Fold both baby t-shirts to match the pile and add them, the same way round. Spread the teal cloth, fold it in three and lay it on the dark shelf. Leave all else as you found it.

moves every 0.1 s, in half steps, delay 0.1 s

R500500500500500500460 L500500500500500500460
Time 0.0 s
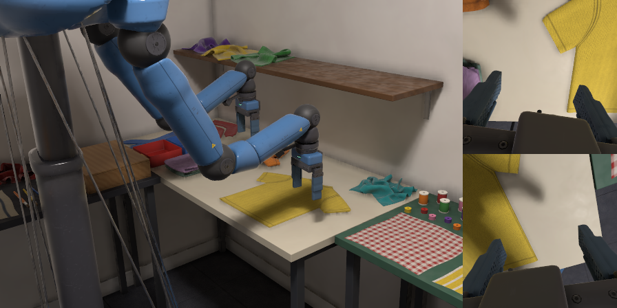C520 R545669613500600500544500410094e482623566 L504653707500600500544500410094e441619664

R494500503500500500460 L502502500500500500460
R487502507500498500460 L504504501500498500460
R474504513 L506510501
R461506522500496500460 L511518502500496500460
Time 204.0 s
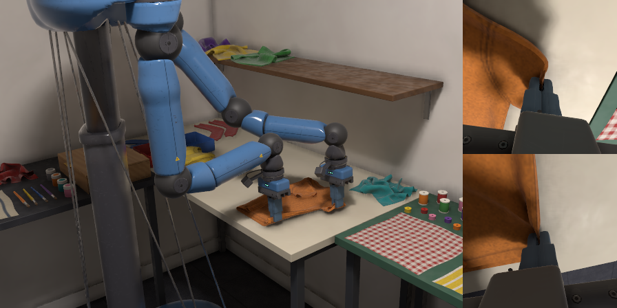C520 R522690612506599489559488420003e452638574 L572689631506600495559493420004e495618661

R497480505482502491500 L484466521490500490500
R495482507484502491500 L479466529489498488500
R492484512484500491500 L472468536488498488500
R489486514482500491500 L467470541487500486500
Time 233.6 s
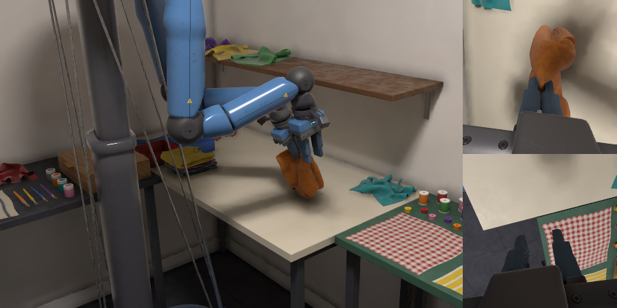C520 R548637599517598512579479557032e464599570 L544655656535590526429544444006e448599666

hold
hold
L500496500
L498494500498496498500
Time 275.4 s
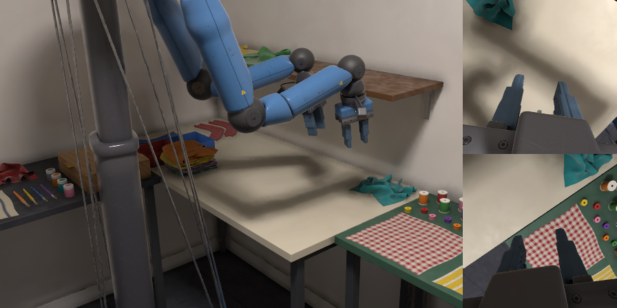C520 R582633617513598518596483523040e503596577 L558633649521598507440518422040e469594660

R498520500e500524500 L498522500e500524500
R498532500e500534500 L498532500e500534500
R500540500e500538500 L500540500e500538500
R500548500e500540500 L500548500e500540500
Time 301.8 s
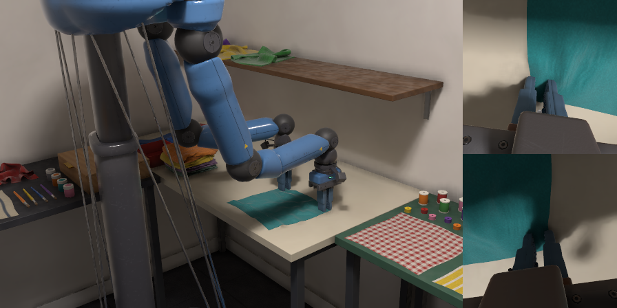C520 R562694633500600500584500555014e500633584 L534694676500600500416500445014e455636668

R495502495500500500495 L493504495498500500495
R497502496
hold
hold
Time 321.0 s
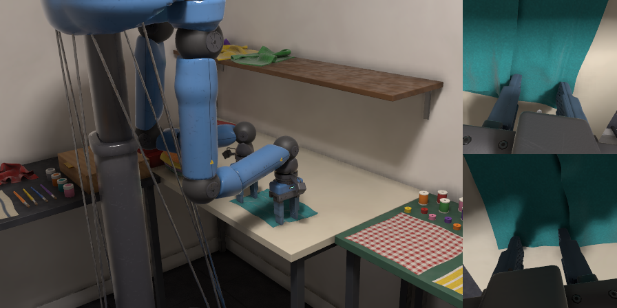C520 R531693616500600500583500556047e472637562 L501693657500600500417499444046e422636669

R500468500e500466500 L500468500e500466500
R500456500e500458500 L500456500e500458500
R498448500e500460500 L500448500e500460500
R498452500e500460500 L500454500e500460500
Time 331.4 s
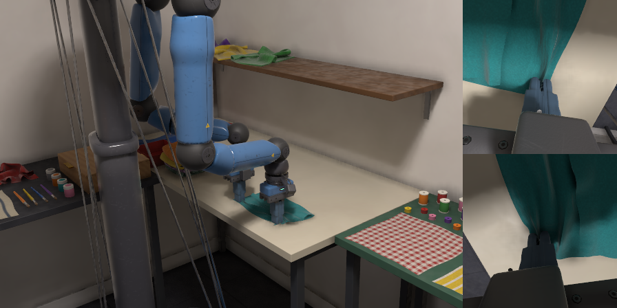C520 R523694614499600499583501555002e470613560 L495693656499600499419499441002e420612669

R507474503485498519500 L505474503485500519500
R507470505486498521500 L507472503486500521500
R507472505484498521500 L507472505486500521500
R511474506483498520500 L507476507486500521500
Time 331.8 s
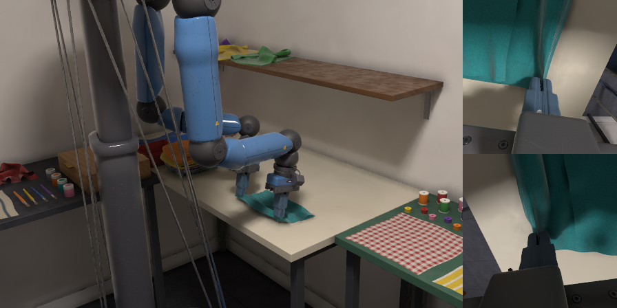C520 R525688615483598488581520555002e477614567 L496687657484598488421480442002e427613667

R514478508485500519500 L509478506486500521500
R516480509485500519500 L514480508485500519500
R518480509487498519500 L516482509485500519500
R520484510489498518500 L516486509487500517500
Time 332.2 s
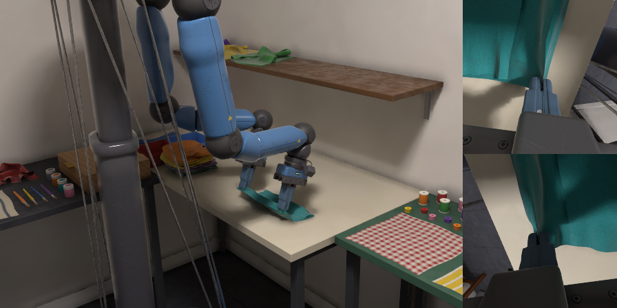C520 R527683617471593478577536552002e487613576 L498683658471593478425464445002e437614666

R523490512489500516500 L518490511491500514500
R525496513490500512500 L521496512492500512500
R529502515492498510500 L523502514492500512500
R532506516493498507500 L525506515494500509500
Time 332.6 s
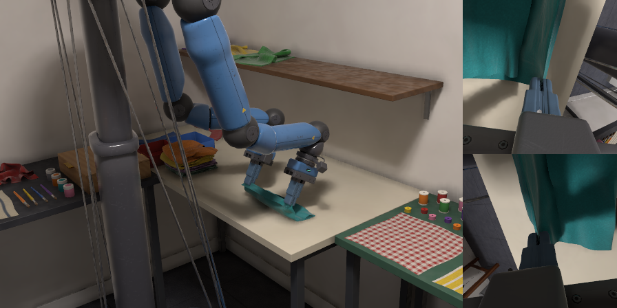C520 R533681620459586470571551549002e498609585 L503681661459586470430449449002e448613668

R534508518495500507500 L525506515495500507500
R530510517495500507500 L523508514497500507500
R523510512 L519510513497500505500
R516512507498500502500 L512514508498500502500
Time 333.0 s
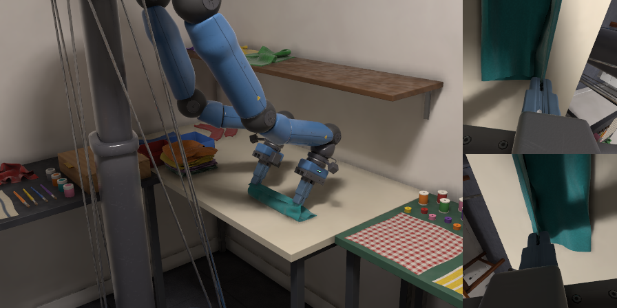C520 R540683623454582466567557548002e511602595 L509683664454582467434443451002e459611670

R509514504 L505516503498500502500
R507516503498500500500 L503516504
R504518501 L503518504
R504516501 L503516504
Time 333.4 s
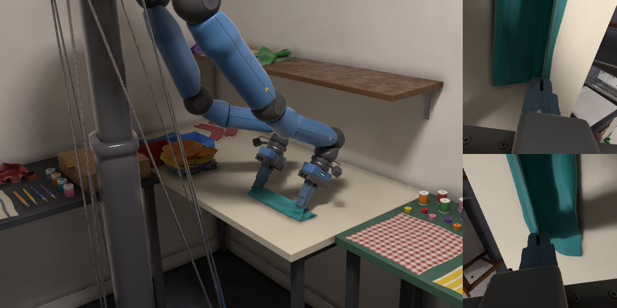C520 R542686624453581466566558547002e518596601 L510686665453581465435441452002e465609672

R504512501 L500512502
R502504500500500500500
hold
hold
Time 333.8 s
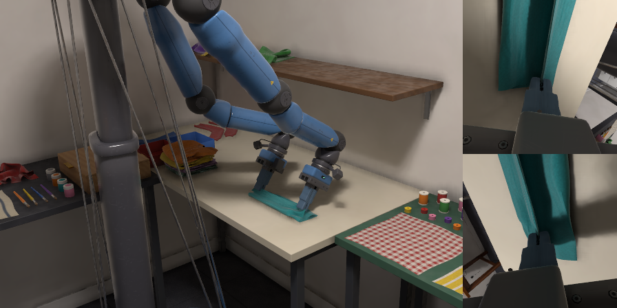C520 R542689625453581466566559547002e522592604 L511689665453581465435442452002e466609672

R503500493502500498500 L501500496502500500500
R506500489503500495500 L505500493504500497500
R505500485503500495500 L504498491505502495500
R505500485503498495500 L502498491505502495500
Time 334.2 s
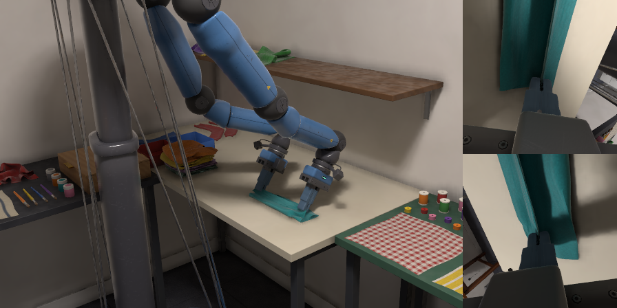C520 R543689623454583467568556547002e519595601 L512689664454582467434443451002e466609671

L501500494
R501498496500500498500
L498500500500500500500
hold
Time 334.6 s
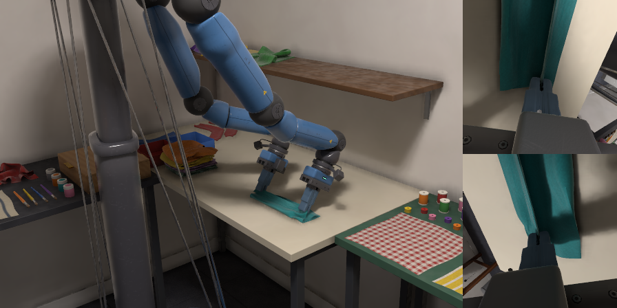C520 R544689622456584468568555548002e516598598 L512688663456584468432445451002e465609671

R500500500500500500540 L498500500500500500540
R500496500502500498540 L498496500502500498540
R500492500503500495540 L496494501503500495540
R498492500505500493540 L496492501507500493540
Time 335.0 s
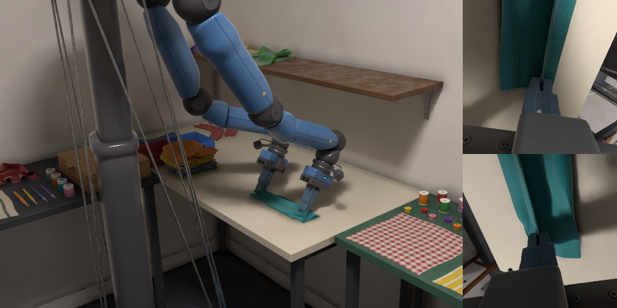C520 R544688622457585469569553549007e515599597 L512688663457584468432447450003e464609670

R496490501506500491531 L500490500508500490536
R496492501508500488500 L500492500508500488500
R498498500511500486500 L500498500509500486500
R498500498515500481500 L500500500515500481500
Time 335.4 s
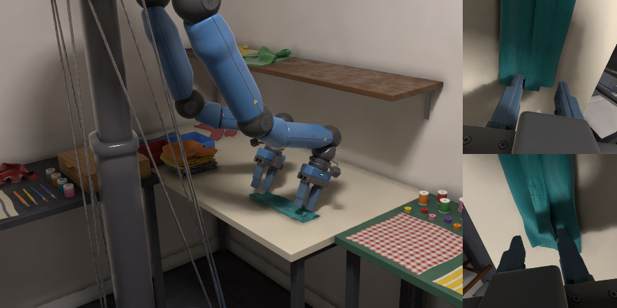C520 R544687622464589474573545552042e508604592 L512687663464590473428455447042e458611669

R498502498518500476500 L500500498518500476500
R498502498521500471500 L498500498521500473500
R498500498521500471500 L500500500521500471500
R498500498519500474500 L500502500519500472500
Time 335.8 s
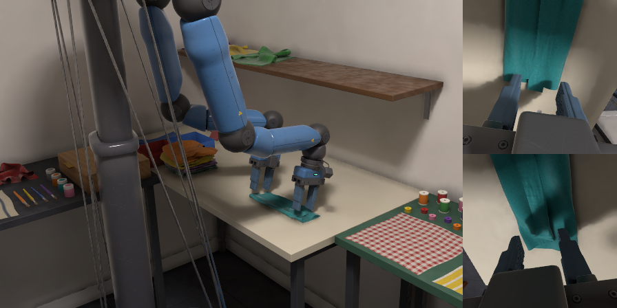C520 R543687622482598487580522556046e495610582 L512687663482597487421478442046e446613667

R500502500518500476500 L500502500518500476500
R500502500515500481500 L500502502515500481500
R500500500510500488500 L500500502510500488500
hold
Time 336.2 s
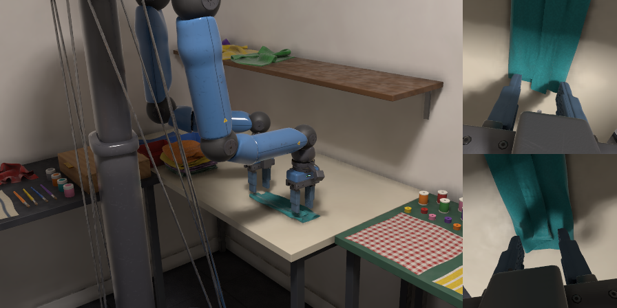C520 R543687622498600499582502558046e484613573 L512687663499600499419499441046e435614666

L502500500500500498500
R500500500500500500500
hold
R500500500500500500527 L500500500500500500526
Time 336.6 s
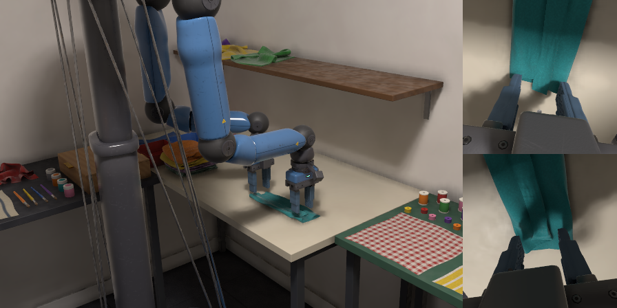C520 R543687622500600500582500558046e483613571 L512687663500600500419500441046e433614667

R503500506 L502500500
R505500513 L508500500
R506502521500498500500 L513502502
R509504525 L515504503
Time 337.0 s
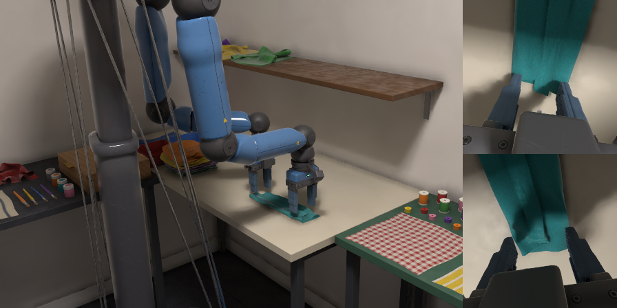C520 R544687624500600500581500558071e484613572 L513687663500600500419500441053e434614666

R508504523500498500500 L513504504
R505504515 L511504502
R502506508 L506508499
R500510502 L502510498
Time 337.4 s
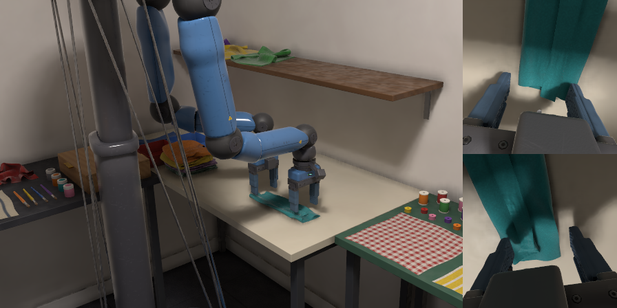C520 R545688628500600500581500559073e487613576 L516688664500600500419500441072e437614666

R498516500 L500514498
R498518500 L500516500
R500514502 L500514500
R500510500 L500510500
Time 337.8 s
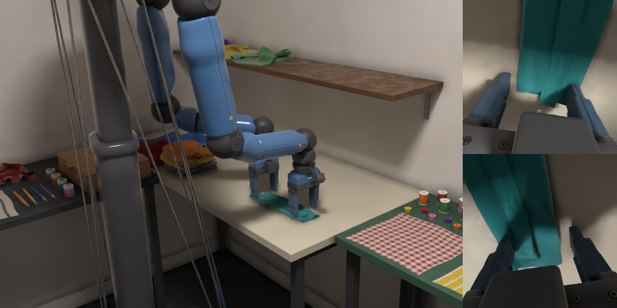C520 R545692628500600500581500559073e488612576 L516692663500600500419500441072e438614666

hold
L500500500
hold
hold
R505500503 L504500501
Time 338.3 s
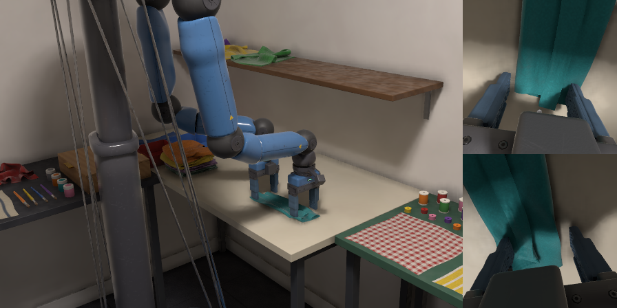C520 R545693628500600500581500559073e488612577 L516693663500600500419500441072e439614666

R507498507 L507500505
R510498508 L510498508
R512498508 L512498508
R511496506 L510496508
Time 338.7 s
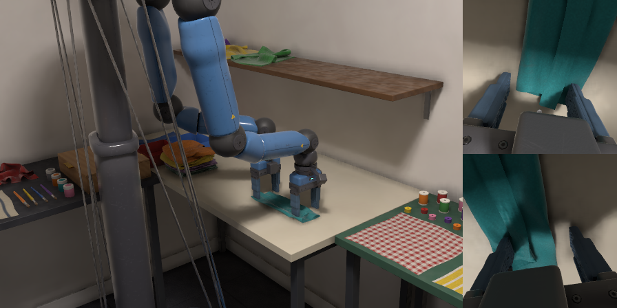C520 R547693630500600500581500559073e490612578 L518693665500600500419500441072e440614666

R509494506 L507494507
R507494507 L507494505
R505494505 L507494503
hold
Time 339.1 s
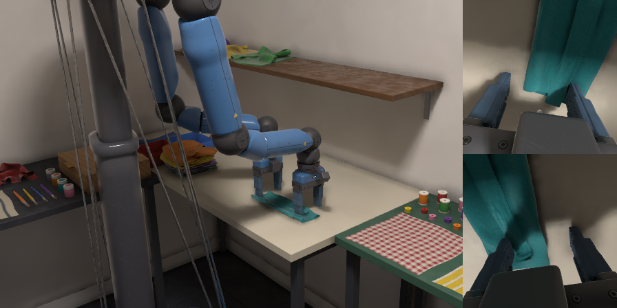C520 R549692631500600500581500559073e492611580 L520692666500600500419500441072e442614666

R500498500
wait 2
R502498502 L502496502
R505494503 L505494505
R505492505 L505494505
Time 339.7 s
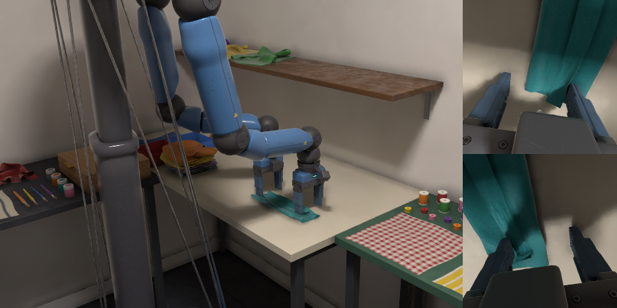C520 R549691631500600500581500559073e492611580 L520691666500600500419500441072e442614666

R507492505 L507494505
R507494505 L507492507
R507494507 L507494505
R507496505 L505496503
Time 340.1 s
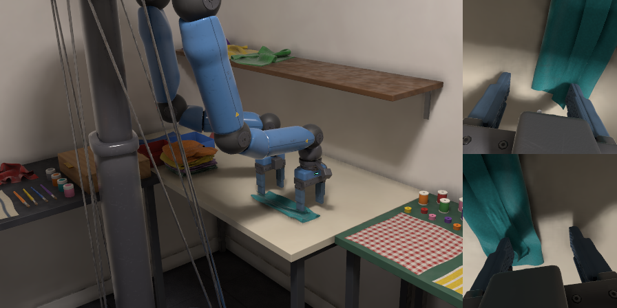C520 R551690632500600500581500559073e493611581 L522689668500600500419500441072e444613666

R505498503 L505498503
R502498502 L503498504
hold
hold
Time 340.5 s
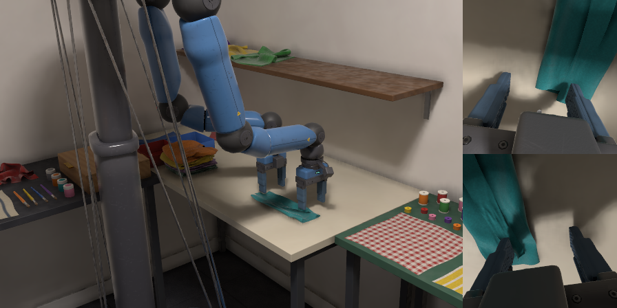C520 R552689633500600500581500559073e494611582 L523689668500600500419500441072e445613667

hold
L493498495
L488498490
L483498487
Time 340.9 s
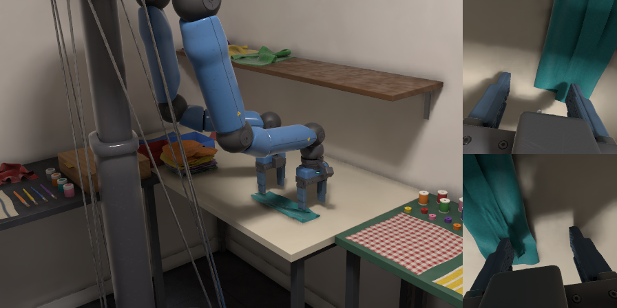C520 R552689633500600500581500559073e494611582 L522689668500600500419500441072e444613667

L481498485
L486502489
L491506494
L495514497
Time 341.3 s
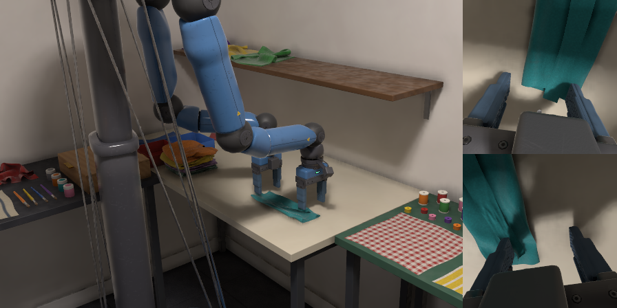C520 R552689633500600500581500559073e494611582 L519689665500600500419500441072e440614666

L498518498
L498518498
L500514498
R500500502 L500508500
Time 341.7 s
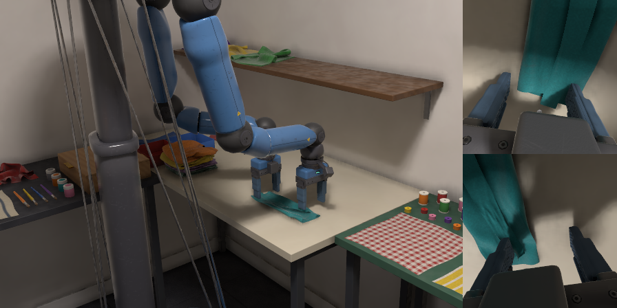C520 R552689633500600500581500559073e494611582 L518693665500600500419500441072e440614666

R503502504
R505502505
R507502505
R509502506
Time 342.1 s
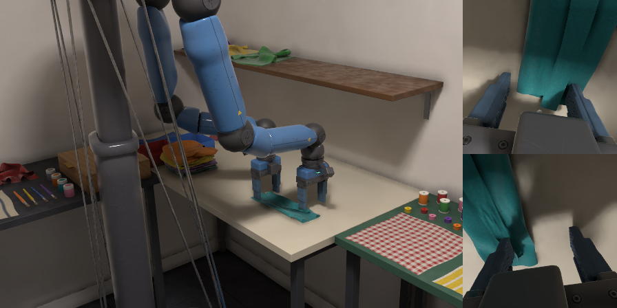C520 R553690634500600500581500559073e495610582 L518693665500600500419500441072e441614666

R509504506
R507504505
R507504505
R507506507
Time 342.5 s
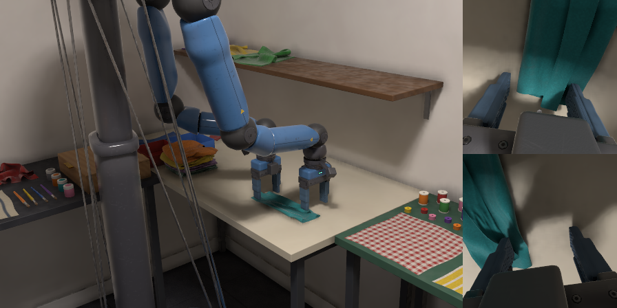C520 R554690635500600500581500559073e497610584 L518693665500600500419500441072e441614666

R507506507
R505504505
R505502503
hold
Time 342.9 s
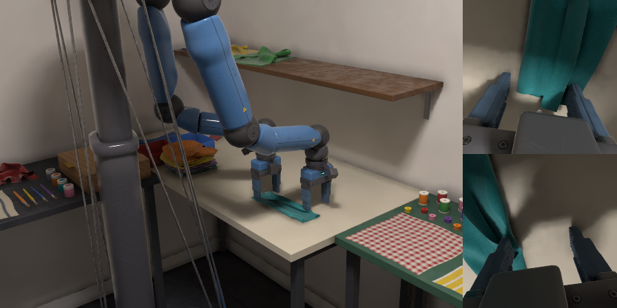C520 R556692636500600500581500559073e499609586 L518693665500600500419500441072e441614666

hold
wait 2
R500490500
R498480500
R498474498
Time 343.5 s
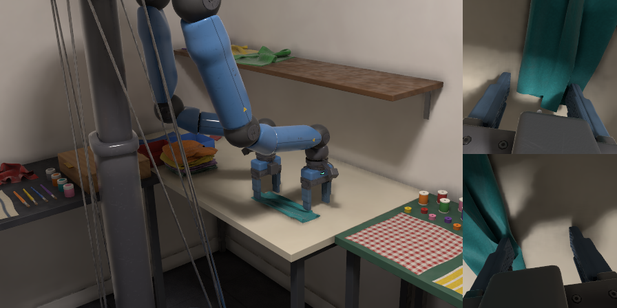C520 R556691636500600500581500559073e499609586 L518693665500600500419500441072e441614666

R496472499
R489478498
R483486495
R478492492
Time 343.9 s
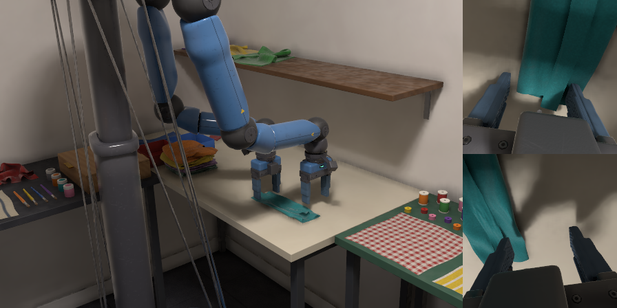C520 R555685636500600500581500559073e497610584 L518693665500600500419500441072e441614666

R474496491
R472500491
R471504489
R476504492
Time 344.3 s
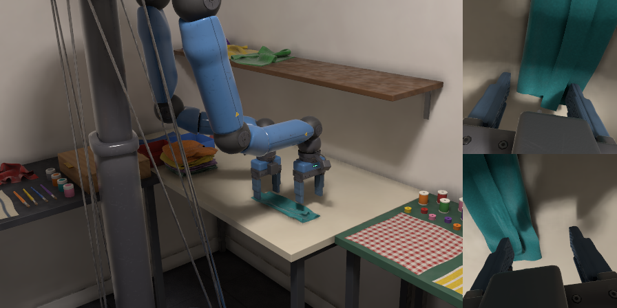C520 R549684634500600500581500559073e492611581 L518693665500600500419500441072e441614666

R480504494
R489502496
hold
hold
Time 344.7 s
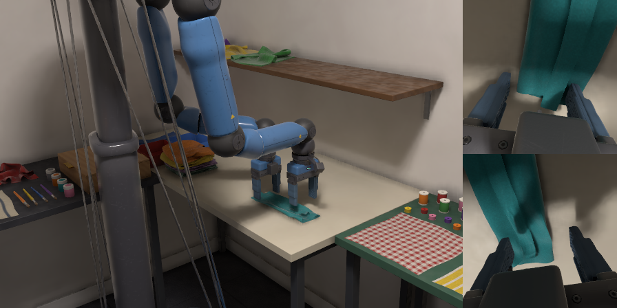C520 R545685633500600500581500559073e489612578 L518693665500600500419500441072e441614666

R505504493
R508508486
R509512482
R509514482 L500502500
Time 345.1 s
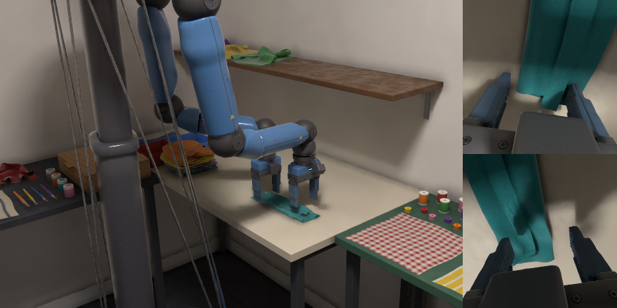C520 R546686632500600500581500559073e489612578 L518693665500600500419500441072e441614666

R506520489
R503524495
R502520498
R502516500
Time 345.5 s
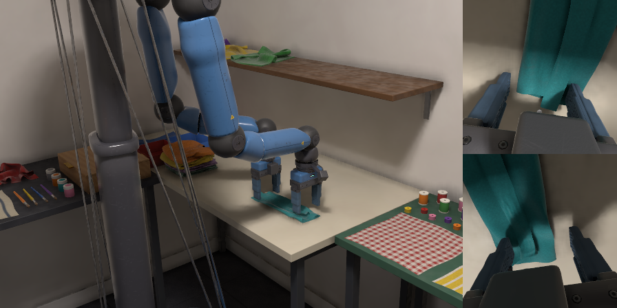C520 R547691629499600500581500559073e489612577 L518693665500600500419500441072e441614666

R504510501
R507502505
R509498506
R512498508
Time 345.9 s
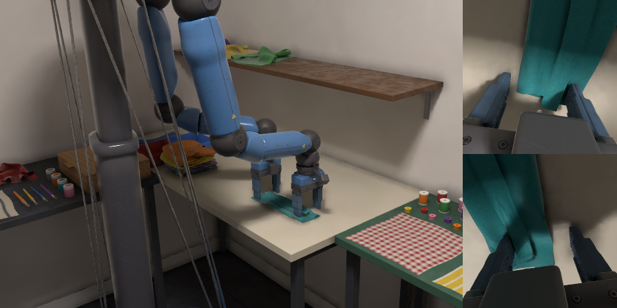C520 R548693629500600500581500559073e491612578 L518693665500600500419500441072e441614666

R512498510
R510496508
R507494507
R509494506
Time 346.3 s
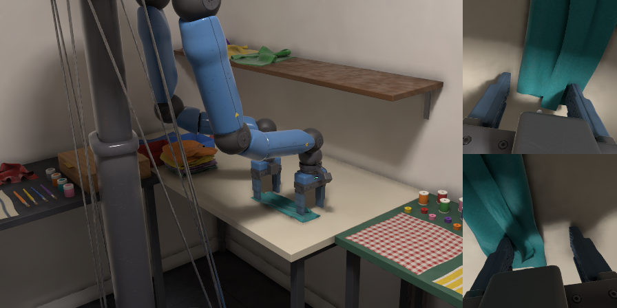C520 R550693631500600500581500559073e493611580 L518693665500600500419500441072e441614666

R510496508
R510496508
R509498506
R507498505
